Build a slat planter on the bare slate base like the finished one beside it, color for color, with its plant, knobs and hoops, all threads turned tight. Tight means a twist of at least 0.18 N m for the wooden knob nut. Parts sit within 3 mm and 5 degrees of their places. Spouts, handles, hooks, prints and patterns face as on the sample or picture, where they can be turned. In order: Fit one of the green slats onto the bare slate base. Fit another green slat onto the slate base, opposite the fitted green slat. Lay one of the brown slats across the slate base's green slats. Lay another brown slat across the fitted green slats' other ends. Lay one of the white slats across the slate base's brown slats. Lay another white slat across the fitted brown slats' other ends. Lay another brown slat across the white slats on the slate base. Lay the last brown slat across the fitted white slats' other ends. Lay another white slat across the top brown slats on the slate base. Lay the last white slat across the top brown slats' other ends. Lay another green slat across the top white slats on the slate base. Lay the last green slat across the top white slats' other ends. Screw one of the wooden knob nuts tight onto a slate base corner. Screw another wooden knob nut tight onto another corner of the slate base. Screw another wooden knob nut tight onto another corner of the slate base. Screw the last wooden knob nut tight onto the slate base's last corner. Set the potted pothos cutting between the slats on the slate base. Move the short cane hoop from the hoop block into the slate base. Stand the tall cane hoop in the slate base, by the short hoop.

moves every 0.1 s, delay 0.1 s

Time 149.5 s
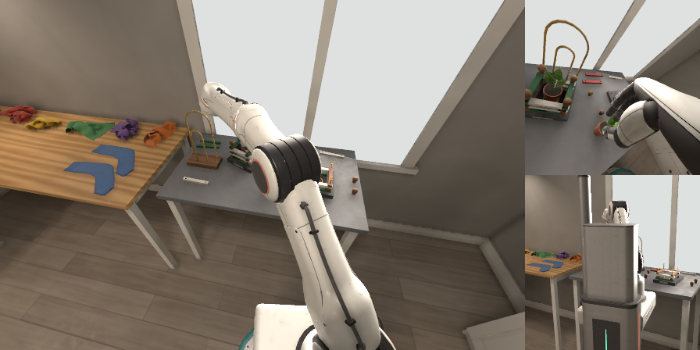C545 R481633433502600501583498555025t521543677i530589678m506590678r482591673l461593655e504559318

R451511502501482502500
R452514502501482502500
R452518501500482501500
R454520501500482501500
R455523500500483502500
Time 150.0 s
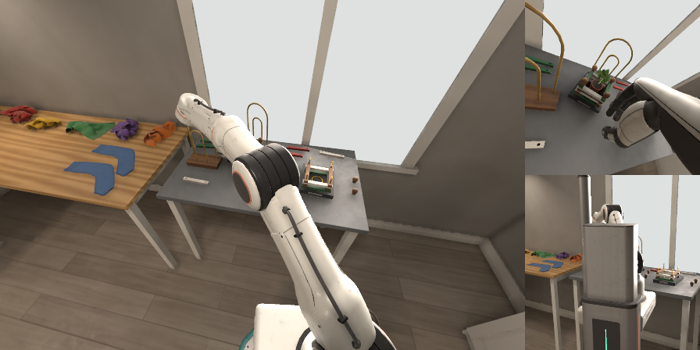C545 R454640433501600500560499580025t521543677i530589678m506590678r482591673l461593655e496564318

R457526500501484502500
R459530500501485502500
R462533500500485501500
R467537500500488501500
R471541499501491502500
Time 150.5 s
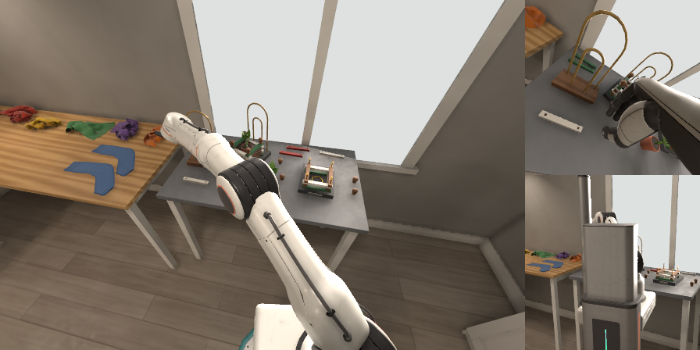C545 R430656433502600499532500595025t521543677i530589678m506590678r482591673l461593655e488575321

R476543499501495502500
R485542500
R492536499
R497524499501500501500
R500512500
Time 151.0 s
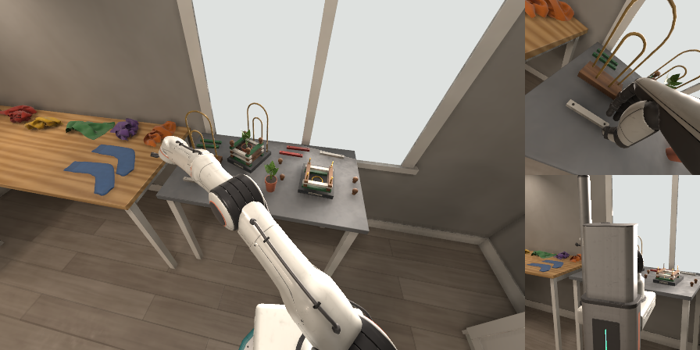C545 R418678433501600499524500597025t521543677i530589678m506590678r482591673l461593655e481589323

hold
hold
hold
hold
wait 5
R502498498
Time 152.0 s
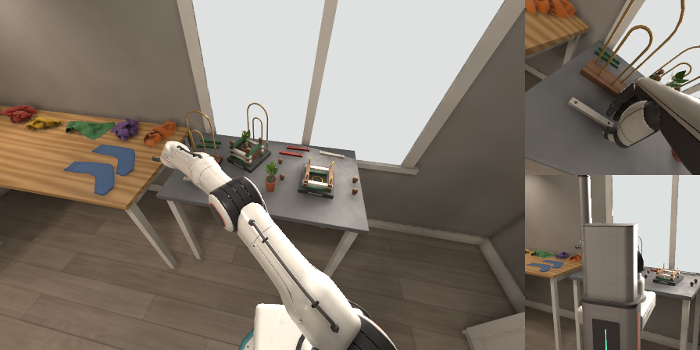C545 R418681433500600500524500597025t521543677i530589678m506590678r482591673l461593655e481591324

hold
R501498499
hold
hold
R500502502
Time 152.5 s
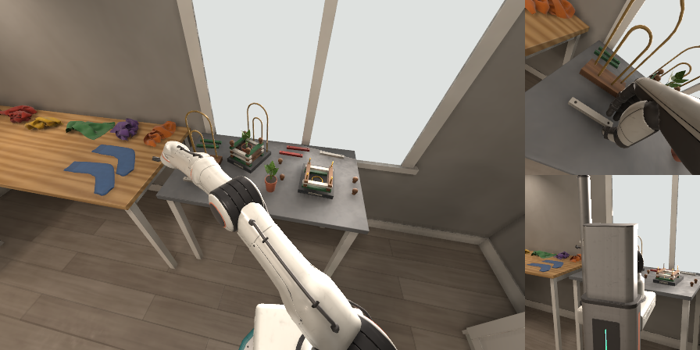C545 R418681433500600500524500597025t521543677i530589678m506590678r482591673l461593655e481590324

R499506505
R499511506
R499513504
R500513501
R500510500
